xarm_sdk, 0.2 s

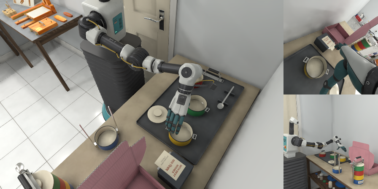R 683 -309 945, 0 0 -100, 16 -99 0, 96, tips 15 -36 106, 21 130 107, 4 131 108, -13 131 104, -30 123 86. Base. Camera 818 -722 1649, -41 48 -77, 82 56 -9
arm.set_servo_cartesian([683.0, -309.0, 945.2, 179.9, 0.1, 9.1])
arm.set_gripper_position(850)
arm.move_thumb(14.8, -36.5, 105.9)
arm.move_index(21.0, 129.7, 106.7)
arm.move_middle(3.8, 130.6, 107.9)
arm.move_ring(-12.7, 130.7, 104.5)
arm.move_little(-30.1, 123.2, 85.6)
base.move(0.0, 0.0, 0.0)

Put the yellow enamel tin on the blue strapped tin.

arm.set_servo_cartesian([681.6, -309.3, 945.7, 179.9, 0.1, 9.1])
arm.move_thumb(14.8, -36.6, 105.8)
arm.move_index(21.0, 129.8, 106.7)
arm.move_middle(3.9, 130.6, 107.8)
arm.move_ring(-12.6, 130.9, 104.7)
arm.move_little(-30.7, 125.1, 82.9)
base.move(12.2, -2.0, 0.4)
